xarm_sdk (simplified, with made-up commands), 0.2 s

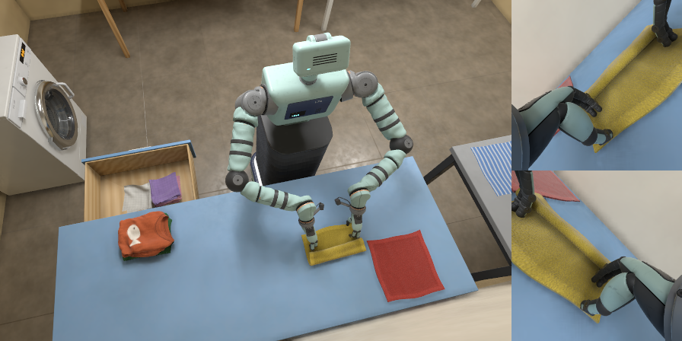R 572 -80 814, 2 7 -100, 100 0 2, 35, tips 12 15 105, 18 63 105, 4 63 105. L 568 99 815, 3 -7 -100, -100 1 -3, 35, tips 12 -15 104, 18 -63 106, 3 -63 105. Base. Camera 808 -386 2147, -42 10 -90, 22 98 0
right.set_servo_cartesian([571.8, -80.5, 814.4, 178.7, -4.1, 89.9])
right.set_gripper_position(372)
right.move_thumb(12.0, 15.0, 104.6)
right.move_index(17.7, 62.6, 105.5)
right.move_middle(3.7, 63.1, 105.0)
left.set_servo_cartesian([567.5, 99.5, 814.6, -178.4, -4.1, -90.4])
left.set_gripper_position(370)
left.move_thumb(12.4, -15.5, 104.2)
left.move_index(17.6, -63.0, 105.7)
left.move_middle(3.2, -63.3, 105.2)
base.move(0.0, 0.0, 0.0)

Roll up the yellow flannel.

right.set_servo_cartesian([571.8, -80.5, 810.4, 178.8, -4.0, 89.9])
right.set_gripper_position(159)
right.move_thumb(14.0, 31.7, 101.1)
right.move_index(17.7, 52.0, 103.4)
right.move_middle(3.7, 58.1, 104.0)
left.set_servo_cartesian([568.1, 99.5, 811.3, -178.5, -4.1, -90.4])
left.set_gripper_position(168)
left.move_thumb(13.9, -31.6, 101.2)
left.move_index(17.6, -52.4, 103.1)
left.move_middle(3.2, -58.4, 104.1)
base.move(0.0, -0.1, 0.0)
